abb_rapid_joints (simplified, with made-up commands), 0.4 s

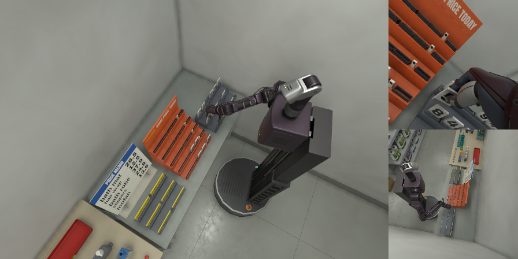R joints 1 35 -34 115 -8 -68 59, 424 -178 192, 13 -3 -99, 97 -20 13, 1, tips 12 31 105, 20 43 106, 5 46 105, -9 35 47, -18 35 43. Torso joints 874. Base. Camera 278 558 1483, 14 -42 -90, -95 -30 -1
MoveAbsJ [1.1,35.2,-34.4,114.9,-8.3,-68.0,59.3], v10, fine, tool0;
g_MoveTo 0.8;
Set_thumb [12.0,30.9,104.8];
Set_index [20.3,42.9,105.8];
Set_middle [5.2,45.7,105.0];
Set_ring [-8.7,35.2,47.3];
Set_little [-18.1,34.6,43.0];
Set_torso [874.0];
Set_base [0.0,0.0,0.0];

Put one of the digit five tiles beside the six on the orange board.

MoveAbsJ [5.7,21.4,-41.3,103.5,-18.4,-68.6,61.0], v300, fine, tool0;
g_MoveTo 0.0;
Set_thumb [15.0,41.9,101.9];
Set_index [18.8,37.8,104.1];
Set_middle [4.9,42.4,103.5];
Set_ring [-8.7,36.2,46.3];
Set_little [-18.1,35.6,43.0];
